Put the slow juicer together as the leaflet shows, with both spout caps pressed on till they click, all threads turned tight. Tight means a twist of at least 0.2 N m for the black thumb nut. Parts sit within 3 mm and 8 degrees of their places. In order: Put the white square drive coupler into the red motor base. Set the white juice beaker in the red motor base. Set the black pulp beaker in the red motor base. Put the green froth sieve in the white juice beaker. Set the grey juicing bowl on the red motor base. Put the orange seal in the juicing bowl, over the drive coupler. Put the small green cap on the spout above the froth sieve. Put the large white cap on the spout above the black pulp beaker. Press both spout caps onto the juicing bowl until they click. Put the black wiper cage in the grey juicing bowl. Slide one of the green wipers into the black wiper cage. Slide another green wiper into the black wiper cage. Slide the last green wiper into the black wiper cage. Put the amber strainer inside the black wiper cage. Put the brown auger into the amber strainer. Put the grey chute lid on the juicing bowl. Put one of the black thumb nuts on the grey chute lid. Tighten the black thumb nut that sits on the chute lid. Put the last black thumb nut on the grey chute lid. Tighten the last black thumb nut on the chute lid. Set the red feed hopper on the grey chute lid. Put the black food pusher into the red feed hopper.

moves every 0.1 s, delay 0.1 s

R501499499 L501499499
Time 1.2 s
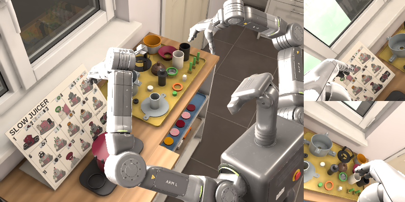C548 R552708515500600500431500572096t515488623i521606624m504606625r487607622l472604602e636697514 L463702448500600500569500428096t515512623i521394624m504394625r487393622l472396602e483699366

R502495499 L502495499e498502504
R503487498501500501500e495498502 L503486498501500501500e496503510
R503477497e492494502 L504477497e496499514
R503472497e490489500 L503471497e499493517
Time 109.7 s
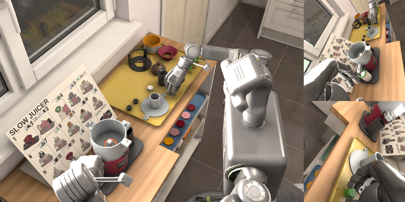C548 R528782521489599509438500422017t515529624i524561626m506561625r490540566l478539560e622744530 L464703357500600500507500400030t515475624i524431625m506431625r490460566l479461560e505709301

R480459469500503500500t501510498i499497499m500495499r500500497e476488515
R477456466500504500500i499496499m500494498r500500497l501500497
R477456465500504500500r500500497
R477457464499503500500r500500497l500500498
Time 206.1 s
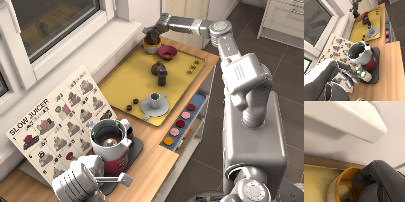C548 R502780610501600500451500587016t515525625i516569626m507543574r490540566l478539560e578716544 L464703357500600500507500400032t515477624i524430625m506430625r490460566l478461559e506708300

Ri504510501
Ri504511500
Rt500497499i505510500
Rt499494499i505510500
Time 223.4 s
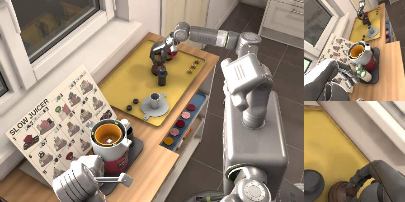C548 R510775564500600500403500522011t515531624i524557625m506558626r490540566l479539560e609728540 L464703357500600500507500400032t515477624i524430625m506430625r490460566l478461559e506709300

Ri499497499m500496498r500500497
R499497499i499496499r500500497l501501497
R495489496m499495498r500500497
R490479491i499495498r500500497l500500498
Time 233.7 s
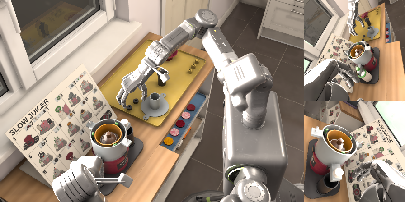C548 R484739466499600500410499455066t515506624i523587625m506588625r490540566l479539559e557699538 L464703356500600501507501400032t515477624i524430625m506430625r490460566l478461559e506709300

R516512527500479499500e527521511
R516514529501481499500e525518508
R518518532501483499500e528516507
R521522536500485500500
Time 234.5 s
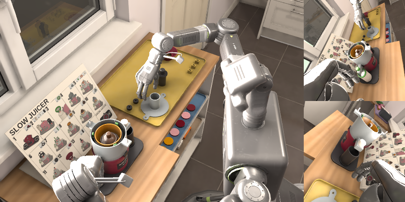C548 R500755494499600500440499420066t515506624i523587625m506588625r490540566l479539559e583714544 L464703357500600501507501400032t515477624i524430625m506430625r490460566l478461559e505709300

R512520522500493500500
R508512513501496500500
R504505506501498500500
hold
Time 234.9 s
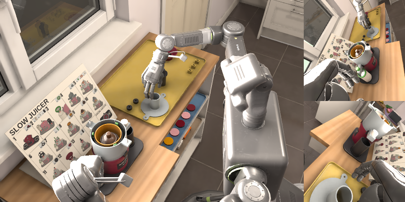C548 R505764504500600499449499414066t515506624i523587625m506588625r490540566l479539559e589717544 L464703357500600500507500400032t515477624i524430625m506430625r490460566l478461559e505709300

hold
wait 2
R500498498
R500498497
hold
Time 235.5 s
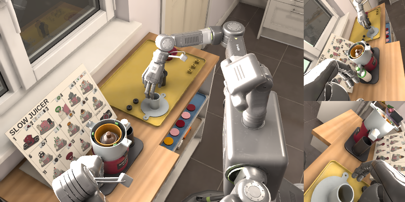C548 R505764504500600500450500414066t515506624i523587625m506588625r490540566l479539559e589717544 L464703357500600500507500400032t515477624i524430625m506430625r490460566l478461559e505709300

R500499499
hold
hold
R501506499
R501513499
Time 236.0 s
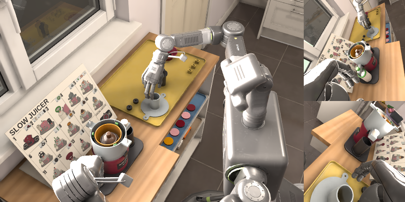C548 R505764504500600500450500414066t515506624i523587625m506588625r490540566l479539559e589717544 L464703357500600500507500400032t515477624i524430625m506430625r490460566l478461559e505709300

R501517499
R501517499
R501515499
R501512499
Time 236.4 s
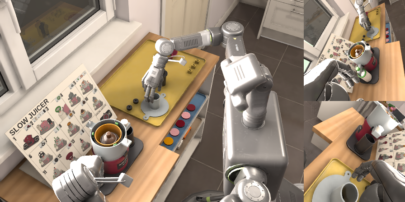C548 R505771504500600500450500414066t515506624i523587625m506588625r490540566l479539559e589718544 L464703357500600500507500400032t515477624i524430625m506430625r490460566l478461559e505709300

R501507500
R500502500
hold
hold
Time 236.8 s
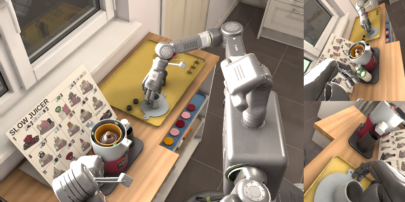C548 R505774504500600500450500414066t515506624i523587625m506588625r490540566l479539559e589718544 L464703357500600500507500400032t515477624i524430625m506430625r490460566l478461559e505709300

hold
Rt500506500i500494500m500495500
hold
Rt500506500i500494500m500495500
Rt500504500i500495500m500495500
Rt500504500i500495500m500495500
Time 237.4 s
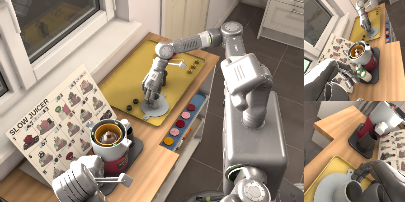C548 R505774504500600500450500414055t515512624i523581625m506583625r490540566l479539559e589718544 L464703357500600500507500400032t515477624i524430625m506430625r490460566l478461559e505709300

Rt500504500i500496500m500496500
Rt500504500i500496500m500496500
Rt500504500i500496500m500496500
Rt500499500i500499500m500496500
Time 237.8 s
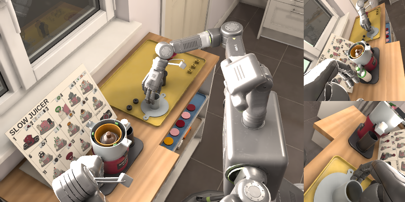C548 R505774504500600500450500414045t515516624i523576625m506577625r490540566l479539559e589718544 L464703357500600500507500400032t515477624i524430625m506430625r490460566l478461559e505709300

Ri500501500m500496500
Rt501511498i500496499m500496499r500500499l500500499
R501497499t502524495i499490498m500492497r500500497l500500498
R499487497500502500500t503532492i499486497m500488496l501500497
R497474494500504500500i499486497r500500497
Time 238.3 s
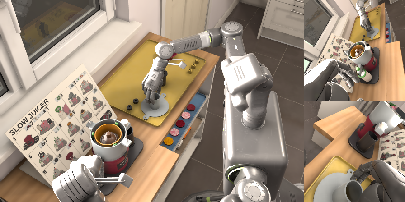C548 R505774504500600500450500414041t515518624i523575625m506574625r490540565l479539558e589718544 L464703357500600500507500400032t515477624i524430625m506430625r490460566l478461559e505709300

R494460490500508500500i499484497m499486496r500500497l501501497
R491450486500511500500t502529492r500500497
R489444482500512500500r500500497l500500498
R487444479500513500500r500500497l500500498
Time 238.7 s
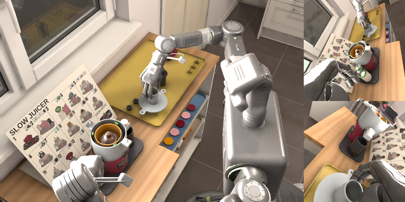C548 R502760500500600500441500419040t515519624i524574625m506574625r490540561l479540555e588717544 L464703357500600500507500400032t515477624i524430625m506430625r490460566l478461559e505709300

R485449474500513500500e476484498
R484454471500513500500e473479497
R485464472500516500500r499501498l500501498e475479496
R487474475500519500500
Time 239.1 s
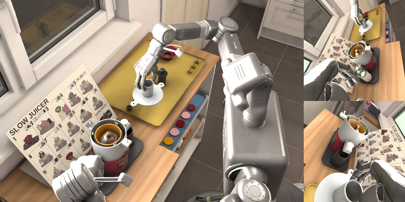C548 R496740491500600500428500431040t515519624i524574625m506574625r491540558l479540553e578710544 L464703357500600500507500400032t515477624i524430625m506430625r490460566l478461559e506708300

R487480475500520501500
R486481471500521501500r500502499l500501499
R485482468500521500500
R484483466499521500500
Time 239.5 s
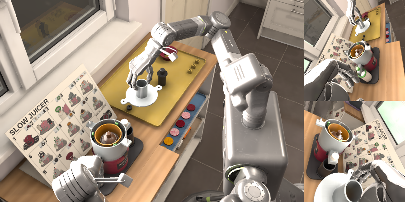C548 R490731480500600500412500453040t515519624i524574625m506574625r490541557l478541551e568703542 L464703357500600500507500400032t515477624i524430625m506430625r490460566l478461559e505709300

R483483465499521500500e465468480
R482483465500521500500
R483482465500521501500
R483483466500520501500
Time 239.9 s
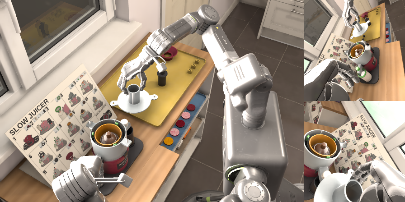C548 R483724466501600500402501481040t515519624i524574625m506574625r490542556l478542551e553690534 L464703357500600500507500400032t515477624i524430625m506430625r490460566l478461559e505709300

R483483466500520501500
R483483466500521500500e469468458
R484485467499521500500e473470456
R485486470500521500500
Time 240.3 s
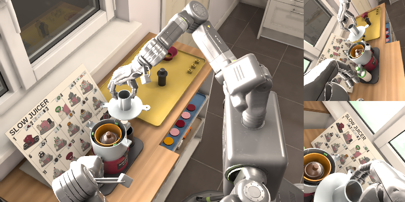C548 R475718452500600500401500510040t515519624i524574625m506574625r490542556l478542551e539678519 L464703356500600500507500400032t515477624i524430625m506430625r490460566l478461559e505709300

R487490475500520500500
R489494478500519501500
R485502472500516501500
R480509466500511500500
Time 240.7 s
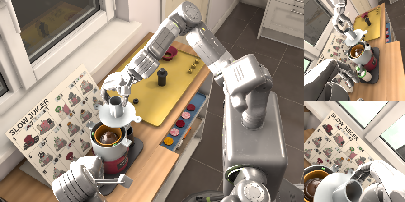C548 R469714441500600500407500538040t515519624i524574625m506574625r490542556l478542551e530669502 L464703356500600501507501400032t515477624i524430625m506430625r490460566l478461559e505709300

R482513469500507500500
R488512480500505500500
R495507492500503501500
Re499499496
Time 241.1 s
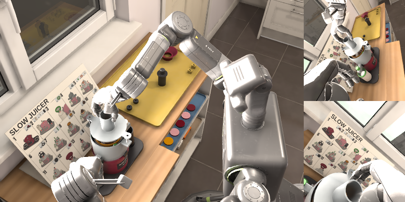C548 R462719429501600500413500549040t515519624i524574625m506574625r490542556l478542551e521670487 L463703356500600501507501400032t515477624i524430625m506430625r490460566l478461559e505709300

R502499502499500501500
R502498501
hold
hold
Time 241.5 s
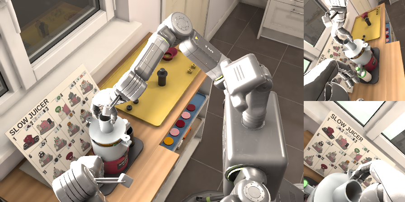C548 R461720429500600500414500550040t515519624i524574625m506574625r490542556l478542551e521669486 L464703356500600501506501400032t515477624i524430625m506430625r490460566l478461559e506709300

hold
R502499502
hold
hold
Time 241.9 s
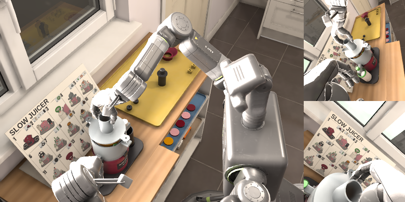C548 R461720428500600500414500550040t515519624i524574625m506574625r490542556l478542551e521669486 L464703356500600501507501400032t515477624i524430625m506430625r490460566l478461559e506709300

hold
R501499502499499500500
R502501502499498501500
R502503502499498501500
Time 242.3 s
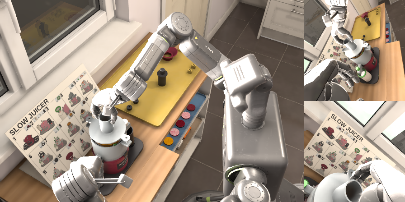C548 R461720429500600499413500550040t515519624i524574625m506574625r490542556l478542551e521669487 L464703356500600501507501400032t515477624i524430625m506430625r490460566l478461559e506709300

R502505501
R502508501
R502510501
R501509501
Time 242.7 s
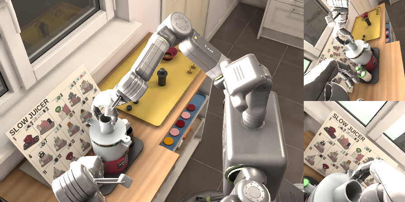C548 R462722429499600498412500548040t515519624i524574625m506574625r490542556l478542551e521671488 L464703356500600501507501400032t515477624i524430625m506430625r490460566l478461559e506709300

R501506501
hold
hold
hold
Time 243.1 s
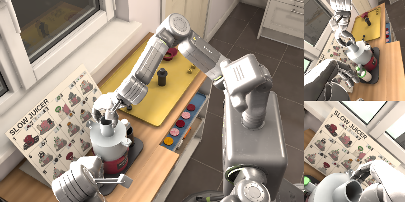C548 R462725429499600499412500548040t515519624i524574625m506574625r490542556l478542551e520672489 L464703356500600501507501400032t515477624i524430625m506430625r490460566l478461559e506709300

R501499501t501515497i499492498m500493498
Rt500499500i500499500m500499500
Ri500501500m500501500
Rt500499500i500502500m500502500
Rt500499500i500502500m500502500
Rt500498500i500503500m500503500
Rt500492500i500507500m500507500r500500503l500499503
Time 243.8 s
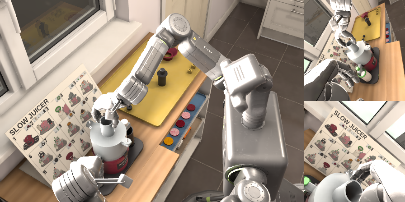C548 R462725429499600499412500548046t515515624i524577625m506576625r490542556l478542551e520672489 L464703356500600501507501400032t515477624i524430625m506430625r490460566l478461559e506709300

R501498502t500494500r500499504
R502488503t500497500r500497505l501498506
R503479508r500499505l500499504
R507482522500498500500r500500504l500500503e514493518
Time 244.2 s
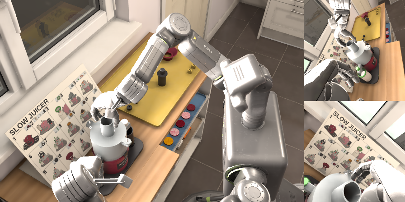C548 R462723429499600498412500548058t515510624i524583625m506583625r490540561l479540556e521672489 L464703356500600501507501400032t515477624i524430625m506430625r490460566l478461559e506709300

R511493538500496500500r500501503l500500502
R512511546500495500500r500500502
R511525546500495500500r500500502
R511533544501494500500l501500501
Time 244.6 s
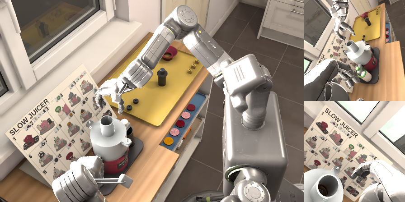C548 R465723444499600499410500544058t515510624i524583625m506583625r490540565l478540558e527672501 L464703356500600501507501400032t515477624i524430625m506430625r490460566l478461559e505709300

R511533542501494500500e520522541
R511533542500494500500e523523539
R511533543500494499500e525525538
R511533544500494499500e527528536
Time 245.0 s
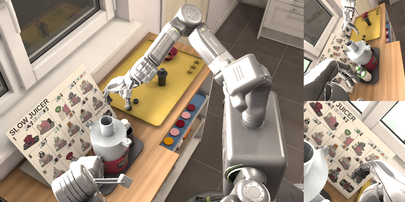C548 R469737461499600499407500536058t515510624i524583625m506583625r490541566l479540559e535681518 L464703356500600501507501400032t515477624i524430625m506430625r490460566l478461559e506709300

R511533543500494500500e530527533
R511534543501494500500
R511532543501494500500
R511533543500494500500
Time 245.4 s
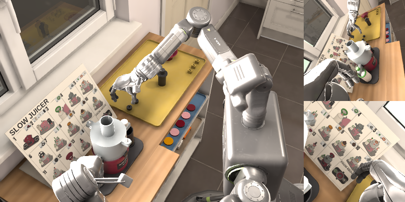C548 R474751479500600500404500527058t515510624i524583625m506583625r490541566l479540559e547692532 L464703356500600501507501400032t515477624i524430625m506430625r490460566l478461559e506709300

R511534543500494500500
R511534542501493500500
R512533541501493500500
R512532538
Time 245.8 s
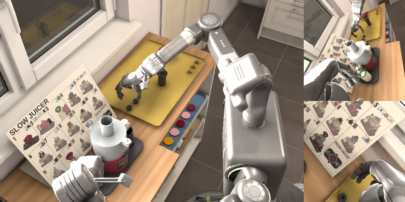C548 R478765496500600500402500518058t515510624i524583625m506583625r490541566l479540559e562705541 L464703357500600501507501400032t515477624i524430625m506430625r490460566l478461559e506709300

R512529535500498500500
R510522525500498500500
R507515517
R504508508
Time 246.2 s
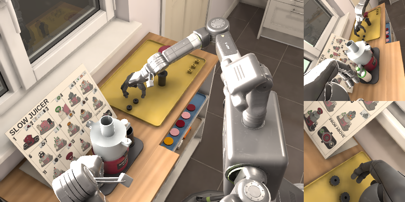C548 R482776509501600500401501514058t515510624i524583625m506583625r490541566l479540559e573712544 L464703357500600501507500400032t515477624i524430625m506430625r490460566l478461559e506709300

hold
hold
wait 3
R501498498
hold
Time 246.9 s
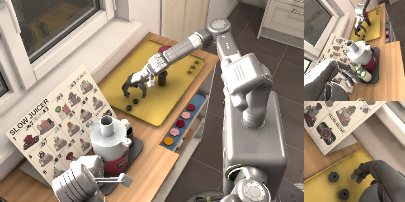C548 R483778510501600500401501514058t515510624i524583625m506583625r490541566l479540559e575713544 L464703357500600500507500400032t515477624i524430625m506430625r490460566l478461559e505709300

hold
hold
R500508499500500501500t500505500i500494500m500495500
R500517499
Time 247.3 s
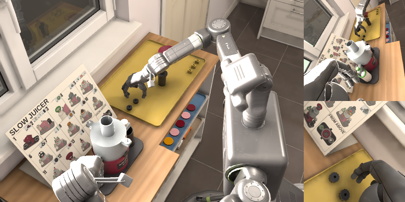C548 R483777510501600500401501514058t515510624i524583625m506583625r490541566l479540559e575713544 L464703357500600500507500400032t515477624i524430625m506430625r490460566l478461559e505709300

R501522500t500505500m500495500
R501518500t500504500i500497500m500496500
R501510500t500503500m500498500
Rt501512499i499494500m500495499r500500498l500500499
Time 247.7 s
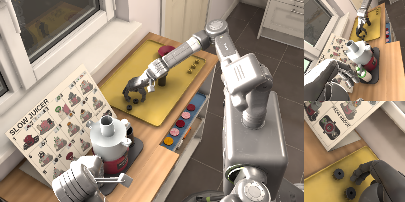C548 R482785510500600500401500514046t515516624i524577625m506577625r490541566l479540559e573714544 L464703357500600500507500400032t515477624i524430625m506430625r490460566l478461559e505709300

R501499499t500501500i500499500m500499500r500499500l500500501
Ri500501500m500501500r500500501
Rr500500501
Rt500504500i500496500m500496500
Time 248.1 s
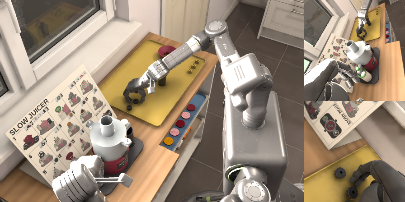C548 R482786510500600500401500514040t515520624i524575625m506575625r490540566l479539560e573715544 L464703357500600500507500400032t515477624i524430625m506430625r490460566l478461559e506709300

Rm500496500
Rt500505500i500495500m500496500
Rt500504500i500496500m500496500
Rt500504500i500496500m500496500
